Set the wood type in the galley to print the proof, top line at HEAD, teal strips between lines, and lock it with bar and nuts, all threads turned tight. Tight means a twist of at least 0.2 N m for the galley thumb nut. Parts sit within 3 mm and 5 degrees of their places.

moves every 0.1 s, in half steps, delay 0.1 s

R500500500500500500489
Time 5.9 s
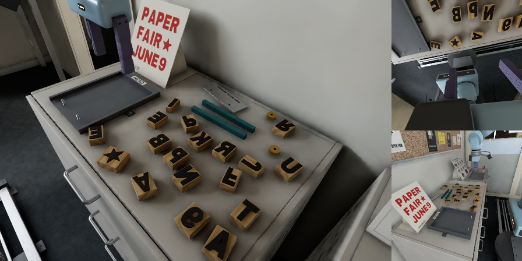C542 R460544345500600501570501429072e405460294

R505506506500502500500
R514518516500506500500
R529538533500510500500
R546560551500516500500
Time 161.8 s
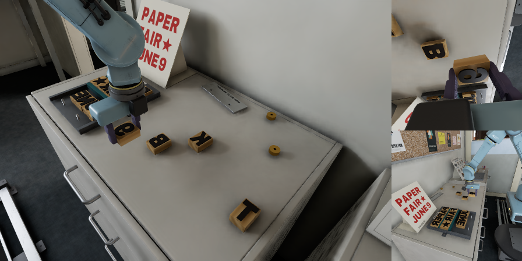C542 R465593353499600500428500430049e420481321

R413502601
R416504598
R412508599
R412510599
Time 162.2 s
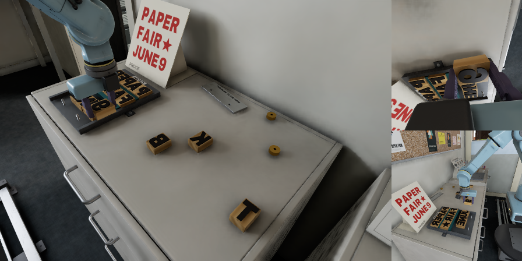C542 R443593377499600500429499430049e406488329

R412512599
R414514598
R418518592
R427518583
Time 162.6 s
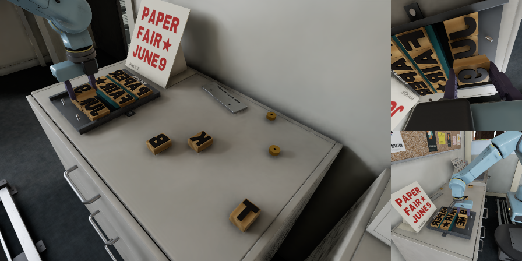C542 R423595398499600500429499430049e395499337

R446516563
R467512538
R486504518
R498502505
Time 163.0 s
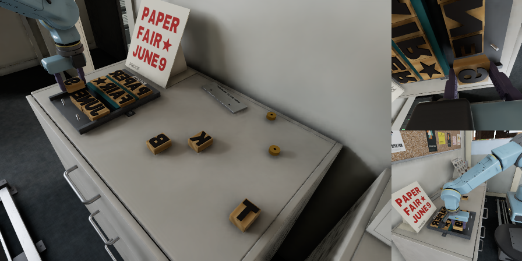C542 R411599412499600500429499430049e389510343

hold
hold
hold
R502506499
R502512499
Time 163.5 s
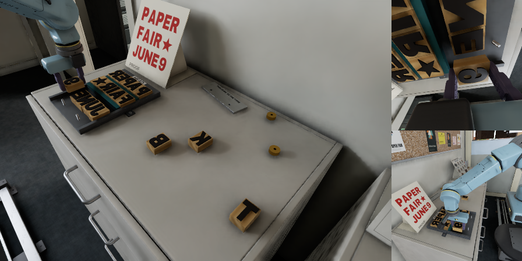C542 R410599413499600500429499430049e389511344

R500516500499500498500
R500514500
R503510496
R507504492
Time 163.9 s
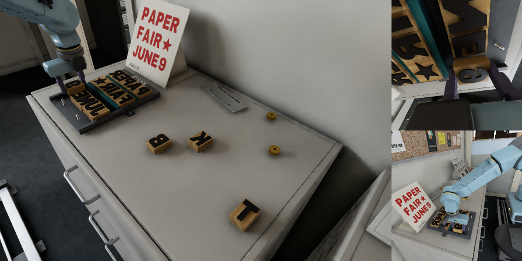C542 R410602413500600500429500430049e389512345

R505502496
R502504499
R502510499
R501516497
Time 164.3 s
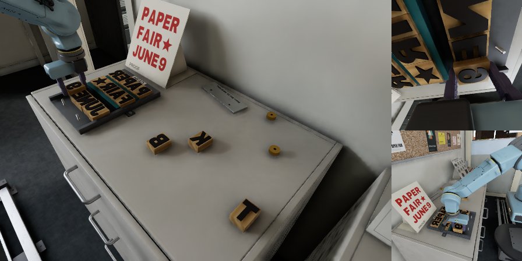C542 R411603412500600500429500430049e389512345

R501518497
R500514500500498500500
hold
hold
